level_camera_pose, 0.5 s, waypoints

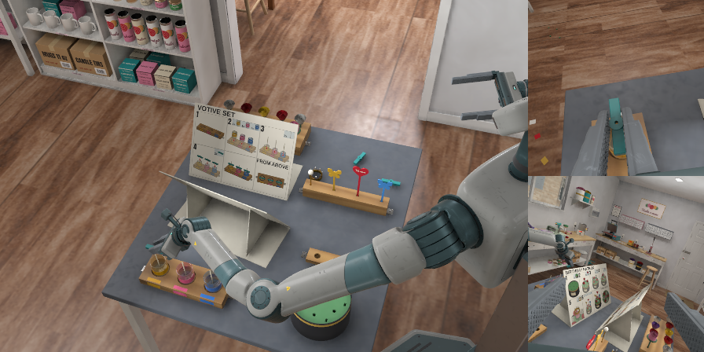R 528 1121 1282, -100 9 0, -1 -18 98, 128. L -446 1466 1014, -65 71 27, 37 -1 93, 17. Base. Camera 1634, -5 75 66, 100 6 0
R632780570400509500499482598128 L389867504435571527537499593017 B500500500

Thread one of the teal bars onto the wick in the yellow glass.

R632780570400508500499482598128 L386870505434570526537500593000
